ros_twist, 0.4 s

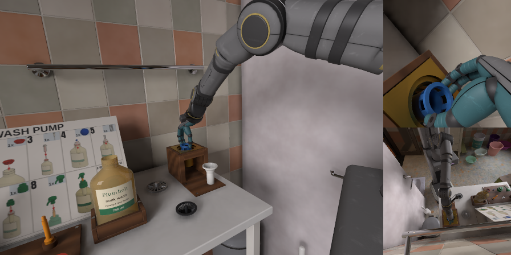R 666 -144 128, 1 -2 -100, 97 -23 1, 42, tips 13 11 104, 18 66 105, 3 65 105. Base. Camera 168 351 338, 67 -72 -20, -74 -67 -7

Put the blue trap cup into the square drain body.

twist: {linear: {x: 0.002, y: 0.001, z: -0.004}, angular: {x: 0.00, y: 0.00, z: 0.00}}
gripper: {position: 0.046}
thumb: {thumb_x: -0.001, thumb_y: -0.020, thumb_z: 0.001}
index: {index_x: 0.000, index_y: 0.014, index_z: 0.001}
middle: {middle_x: 0.000, middle_y: 0.011, middle_z: 0.002}
cmd_vel: {linear: {x: 0.000, y: 0.000}, angular: {z: 0.000}}
